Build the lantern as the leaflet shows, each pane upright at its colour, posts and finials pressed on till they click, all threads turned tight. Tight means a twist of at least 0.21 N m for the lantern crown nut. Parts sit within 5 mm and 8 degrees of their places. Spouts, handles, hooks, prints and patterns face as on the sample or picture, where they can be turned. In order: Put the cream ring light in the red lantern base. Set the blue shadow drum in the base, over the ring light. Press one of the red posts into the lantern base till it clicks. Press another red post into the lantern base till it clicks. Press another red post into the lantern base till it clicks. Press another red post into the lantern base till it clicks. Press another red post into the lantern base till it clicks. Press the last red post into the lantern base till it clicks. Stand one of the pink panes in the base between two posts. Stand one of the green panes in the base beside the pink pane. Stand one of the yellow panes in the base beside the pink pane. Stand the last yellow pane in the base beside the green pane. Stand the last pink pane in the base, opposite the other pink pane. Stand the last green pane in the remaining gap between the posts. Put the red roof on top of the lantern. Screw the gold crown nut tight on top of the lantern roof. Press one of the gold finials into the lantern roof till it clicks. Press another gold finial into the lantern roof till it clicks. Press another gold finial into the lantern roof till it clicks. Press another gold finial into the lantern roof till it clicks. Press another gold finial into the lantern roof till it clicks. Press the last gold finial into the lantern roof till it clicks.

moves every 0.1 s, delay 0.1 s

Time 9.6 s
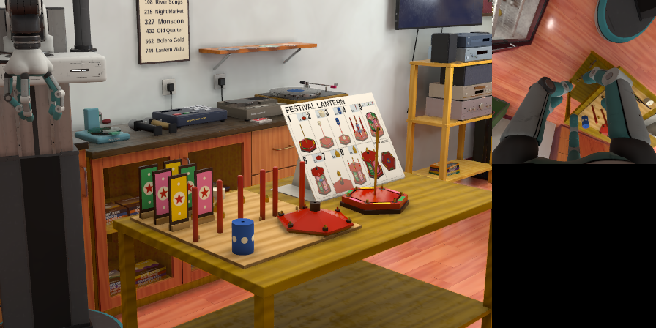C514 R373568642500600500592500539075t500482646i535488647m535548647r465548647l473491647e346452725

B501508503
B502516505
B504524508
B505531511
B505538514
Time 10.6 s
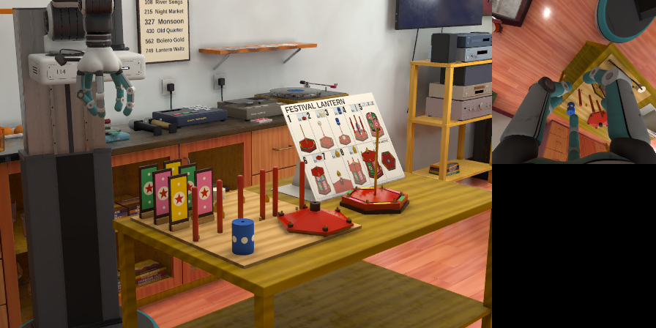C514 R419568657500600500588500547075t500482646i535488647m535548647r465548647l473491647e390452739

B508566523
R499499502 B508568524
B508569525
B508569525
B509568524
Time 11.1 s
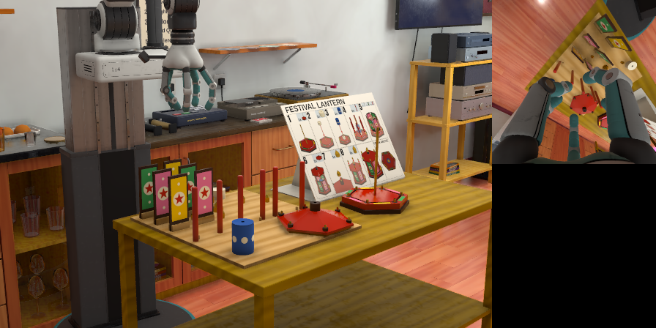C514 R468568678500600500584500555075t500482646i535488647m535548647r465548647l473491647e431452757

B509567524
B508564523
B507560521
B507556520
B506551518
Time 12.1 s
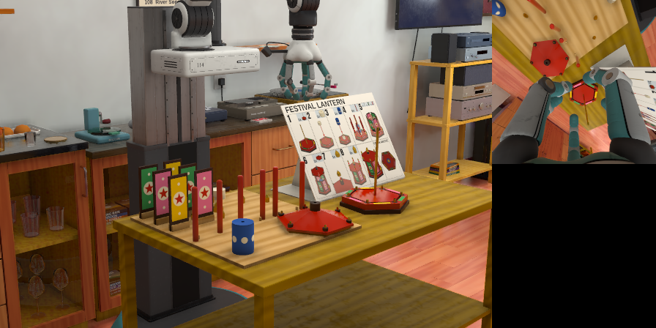C514 R538568719499600500575500566075t500482646i535488647m535548647r465548647l473491647e487452790

B502509503
hold
hold
hold
hold
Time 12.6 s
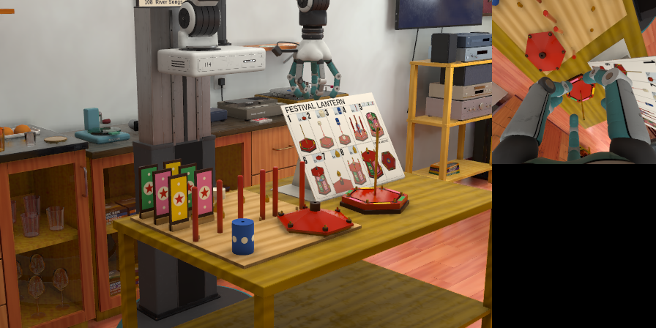C514 R541568721500600500574500567075t500482646i535488647m535548647r465548647l473491647e489452791

hold
hold
hold
hold
R498501500
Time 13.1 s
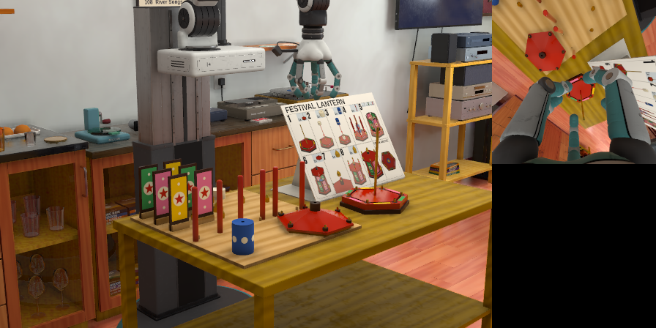C514 R542568721500600500574500567075t500482646i535488647m535548647r465548647l473491647e490452791

R499506500e501508499
R499514501e500516500
R499521501e501522499
R499525500e502523498
R499522500e501522498
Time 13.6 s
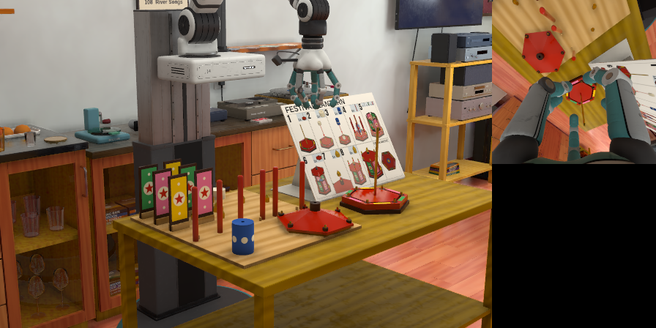C514 R542578721500600500574500567075t500482646i535488647m535548647r465548647l473491647e490461791

R498519500e500521500
R498519501e500521500
R498519501e500521500
R499517500e500521500
R499512500e499518501
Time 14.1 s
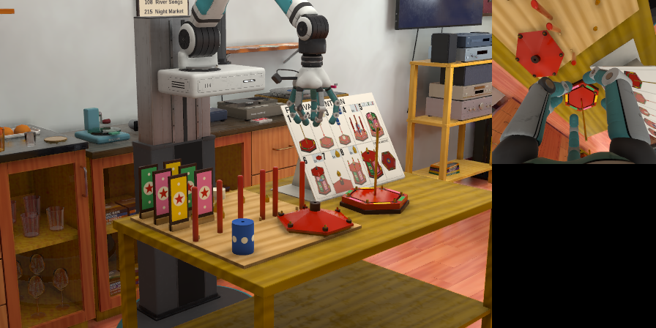C514 R541589722500600500574500567075t500482646i535488647m535548647r465548647l473491647e490472791

hold
hold
hold
hold
hold
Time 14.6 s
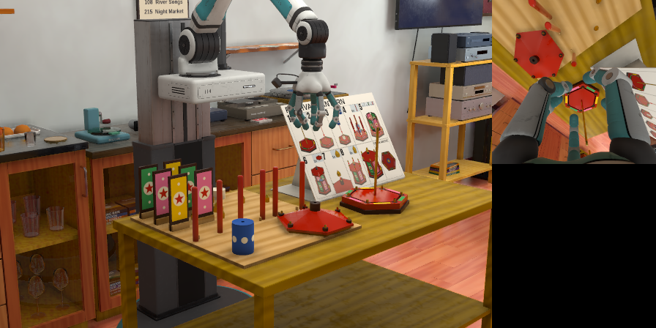C514 R541590721500600500574500567075t500482646i535488647m535548647r465548647l473491647e490474791

R494496502501500499500
R487492504502501498500
R475495507504503496500
R464501510506505495500
R456508512506506494500
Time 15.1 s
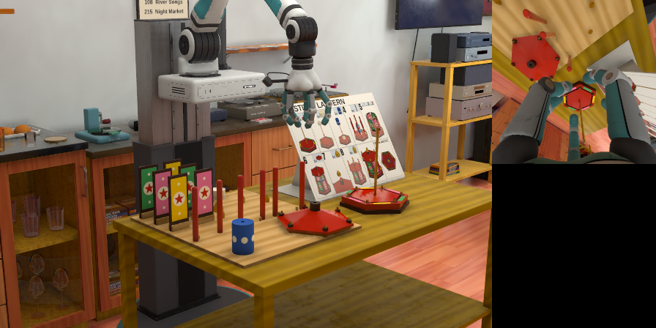C514 R532589725505600506577492563075t500482646i535488647m535548647r465548647l473491647e483470793

R452513514505507493500
R451516515504508493500
R452518515503509494500
R453520515502509495500
R454521514502509496500
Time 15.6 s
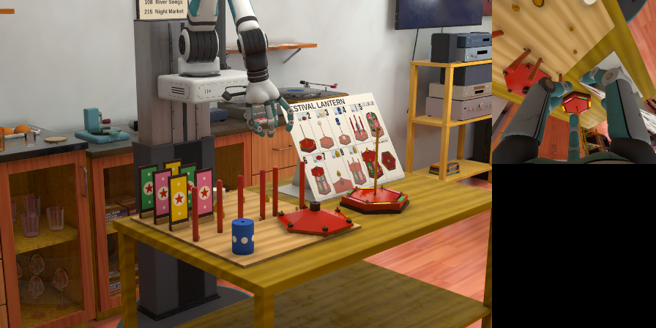C514 R506598732519598511584478550075t500482646i535488647m535548647r465548647l473491647e470466795

R455523514501509497500
R455525515501509498500
R456526515501508499500
R458527514500508500500
R460530513500509500500
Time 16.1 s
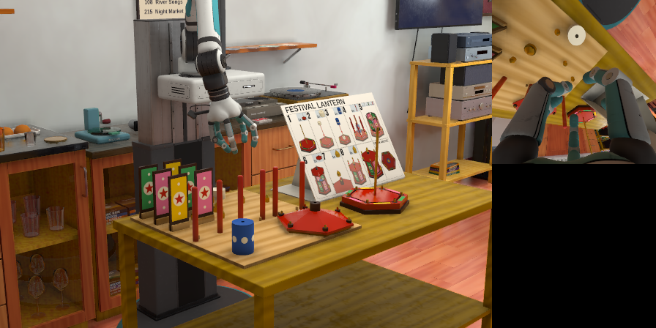C514 R482612740525596509590474535075t500482646i535488647m535548647r465548647l473491647e461467790

R462532512500508500500
R467532511500506501500
R474531509500504501500
R482527506500502501500
R488522504
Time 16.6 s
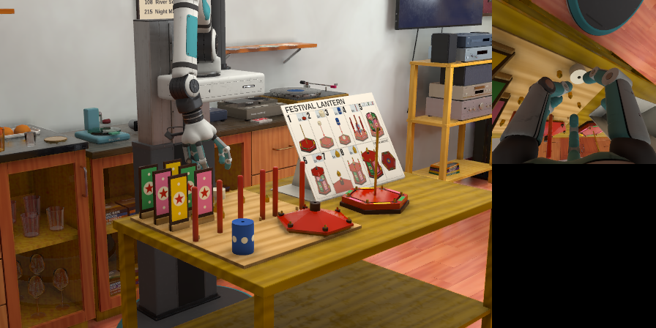C514 R466630745526596507593473525075t500482646i535488647m535548647r465548647l473491647e452475779

R493517503
R497512502
R499508501
R500504501
R500501501
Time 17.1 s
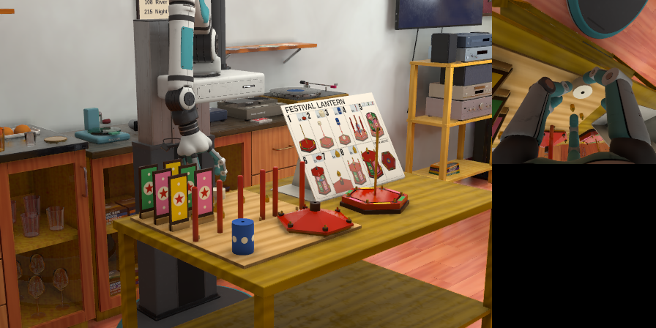C514 R464636745525597507593474525075t500482646i535488647m535548647r465548647l473491647e451480775

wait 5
R501500501
hold
R500499501
hold
R499500501
R499506501
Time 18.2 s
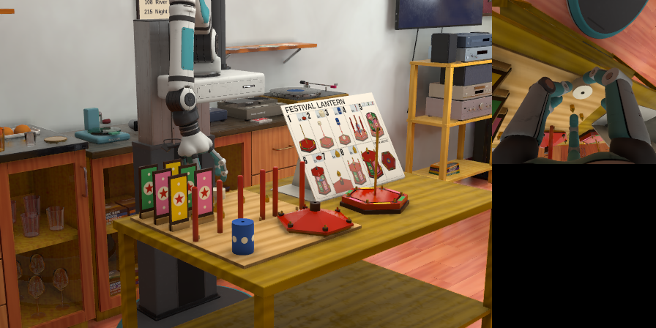C514 R465636745525597507593474525075t500482646i535488647m535548647r465548647l473491647e451480774

R499513501
R499518501
R499520501
R500517501
R500511501
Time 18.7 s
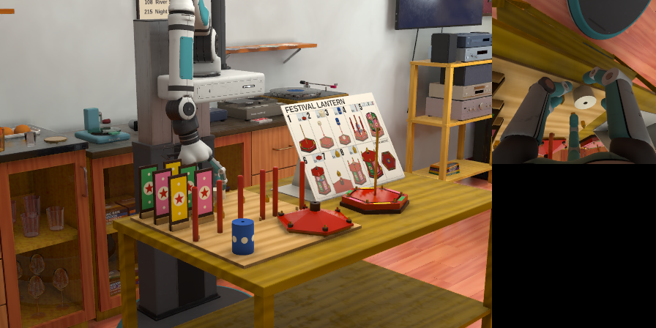C514 R464645746525597507593474525075t500482646i535488647m535548647r465548647l473491647e451487768

R500504501
hold
R500500501t500499501
hold
Rt500498501m495492500r505492500
Rt500497501
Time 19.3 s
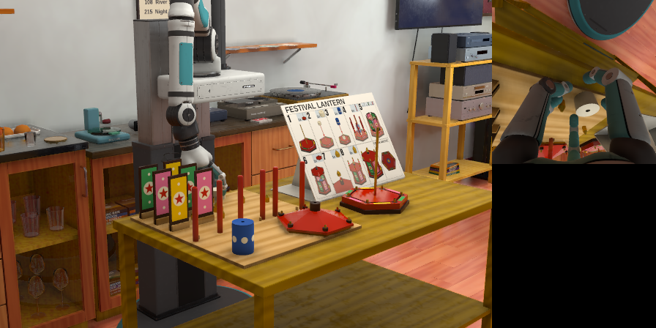C514 R464647746525597506593474525073t500483646i535488647m534547647r466547647l473491647e451488767

Rt500496501m495493500r505493500
Rt500495501m495494500r505494500
Rt500495502m496495500r504495500
hold
Rt500496503m497497500r503497500
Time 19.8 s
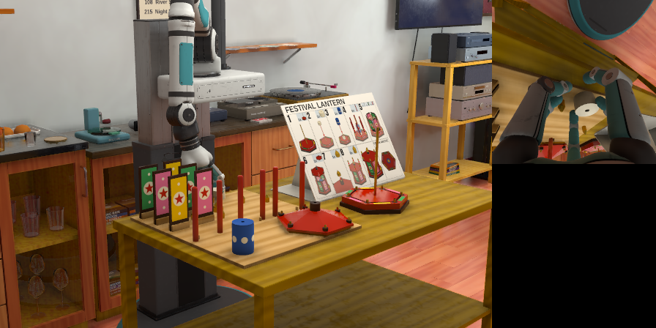C514 R465647746525597507593474525059t500481646i535488647m528538647r472537647l473491647e451488767

Rm496497499r504497499
Rm495496499r505497499
Rt500497502m494496498r506497498
Rm493497499r506498499
Rm493499499r507499499
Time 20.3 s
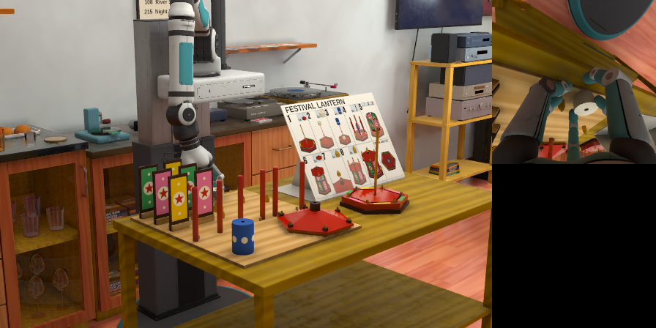C514 R464647746525597506593474525054t500482647i535488647m527535646r473535646l473491647e451488767

hold
R500500501
R500495501
R500489501
R503479500t500502498m499503500r501502500
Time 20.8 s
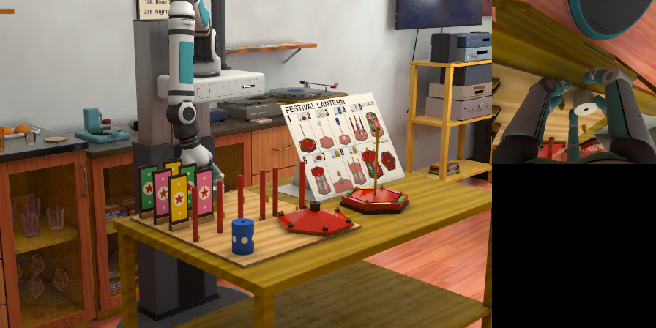C514 R465645746525597507593474525057t500479649i535488647m527535646r473535646l473491647e451486769

R509471499m499505500r501504501
R521465499500499499500m498506500r502505501
R532462498499499498500m497504500r504504501
R539463497499499497500m495501500r505501500
R542466497500499497500m494496500r505497498
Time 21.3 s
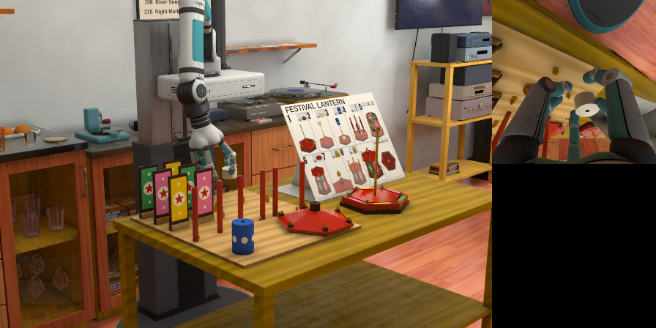C514 R478626744527596506592473527061t500482646i535488647m527541647r473540648l473491647e459473782

R544469496500498498500
R546471495500498498500
R548472495501498498500
R548474495501499498500
R548475495501499498500
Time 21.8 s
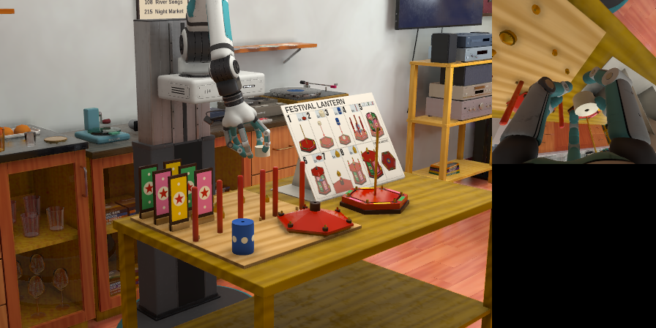C514 R504611741529595507591470529058t500482646i535488647m527538647r473537646l473491647e469467792

R548476495501498499500
R549476495
R549477495501499499500
R549478495501499500500
R550479495
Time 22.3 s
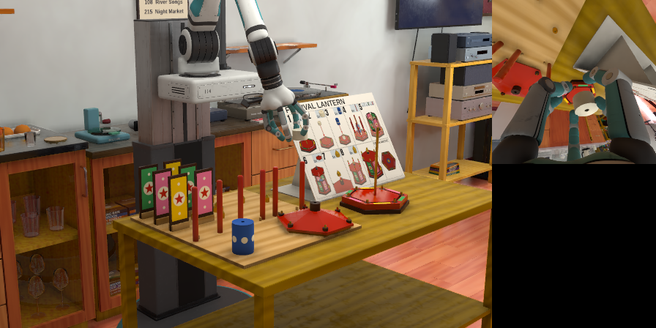C514 R532598739528595510590470531058t500482646i535488647m527538647r473537646l473491647e479467796

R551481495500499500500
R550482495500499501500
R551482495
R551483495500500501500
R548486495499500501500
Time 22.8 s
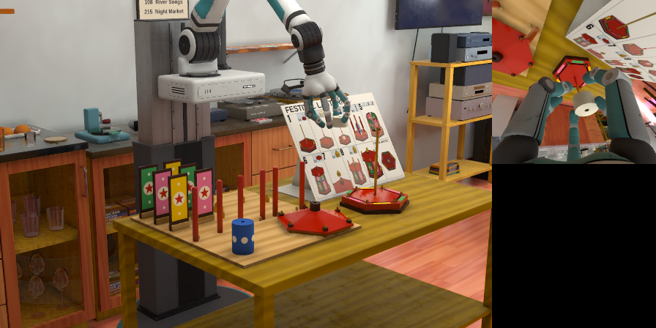C514 R561589736525596510591473532058t500482646i535488647m527538647r473537646l473491647e490472795

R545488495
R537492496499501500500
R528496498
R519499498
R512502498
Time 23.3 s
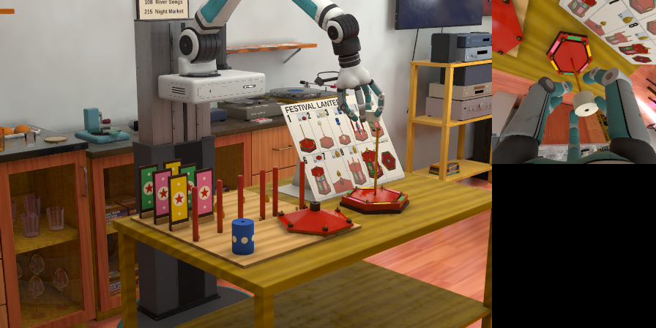C514 R580586734524597509591474531056t500482646i535488647m525537647r475537646l473491647e500479793

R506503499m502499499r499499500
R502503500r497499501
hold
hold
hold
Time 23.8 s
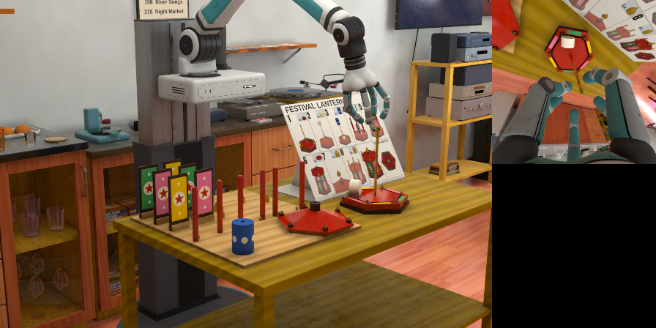C514 R582587734525597508591474531056t500482646i535488647m526536646r474536647l473491647e502481792

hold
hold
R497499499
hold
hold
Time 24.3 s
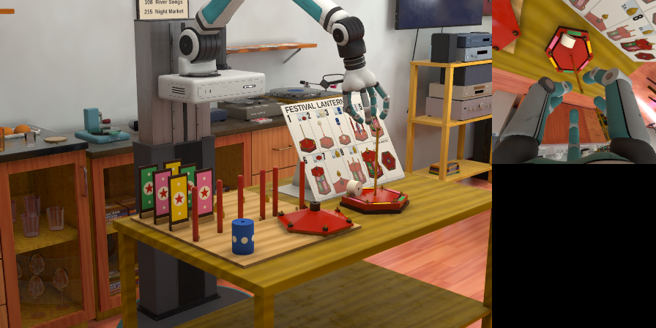C514 R582587733525597508591474531056t500482646i535488647m526536646r474536647l473491647e501481792

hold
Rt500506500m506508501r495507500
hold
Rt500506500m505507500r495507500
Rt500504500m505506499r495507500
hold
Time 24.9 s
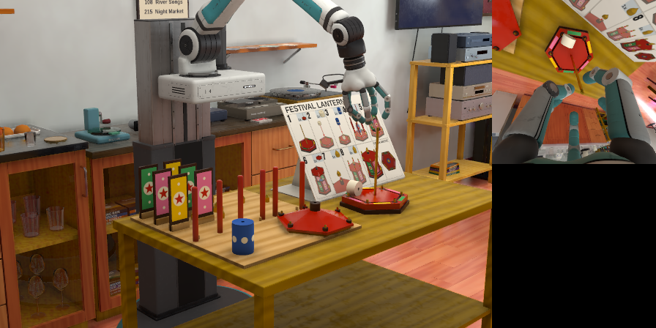C514 R582587733525597508591474531064t500489646i535488647m532545647r468544647l473491647e501481792

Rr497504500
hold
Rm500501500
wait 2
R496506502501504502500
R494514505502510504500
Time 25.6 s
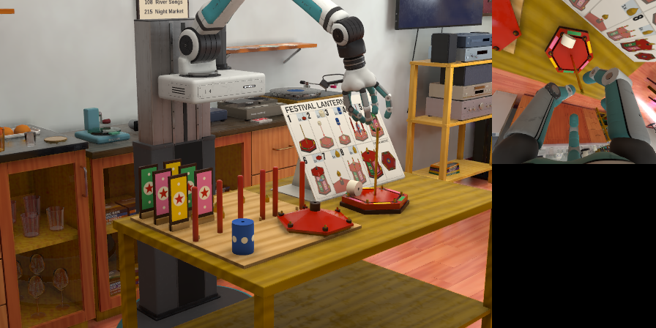C514 R581588734524597508592475529069t500490646i535488647m535548646r465548647l473491647e502481792

R491526508503518507500
R488535510504525510500
R485543512504531511500
R484547513503533512500
R484545513502532512500
